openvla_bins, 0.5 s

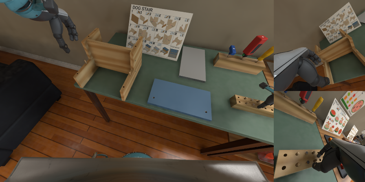R 635 70 559, 0 56 83, 89 -38 25, 11, tips 15 28 125, 15 65 125, 6 43 74. L -238 -173 397, 0 57 82, -1 82 -57, 59, tips 16 -9 124, 21 -83 125, 4 -83 125. Base. Camera 1371, 0 -56 -83

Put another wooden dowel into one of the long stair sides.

128 130 131 128 128 128 9 128 133 128 128 124 128 128 128 128 128 128 128 128 128 128 156 128 128 128 128 128 128 128 128 128 128 128 128
